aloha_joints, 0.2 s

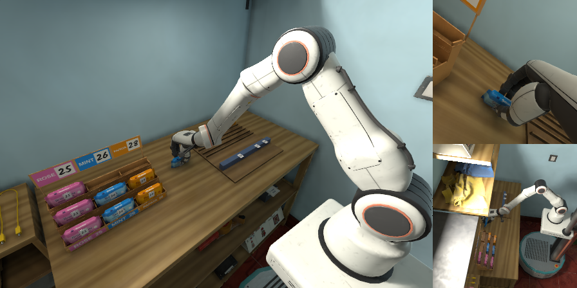R joints -13 41 106 20 -20 -6, 752 158 865, 23 2 -97, 97 13 23, 17, tips 21 48 176, 34 86 178, 9 86 178, -14 60 80, -31 59 72. Torso joints 578. Base. Camera 56 459 1493, 65 -48 -59, -57 -82 4
[-0.220, 0.712, 1.846, 0.342, -0.346, -0.103, 0.12, 0.021, 0.048, 0.176, 0.034, 0.086, 0.178, 0.009, 0.086, 0.178, -0.014, 0.060, 0.080, -0.031, 0.059, 0.072, 0.578, 0.000, 0.000, 0.000]

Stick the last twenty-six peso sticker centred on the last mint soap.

[-0.220, 0.721, 1.840, 0.340, -0.349, -0.099, 0.01, 0.022, 0.065, 0.171, 0.032, 0.078, 0.175, 0.008, 0.077, 0.174, -0.014, 0.061, 0.079, -0.031, 0.059, 0.072, 0.578, 0.000, 0.000, 0.000]
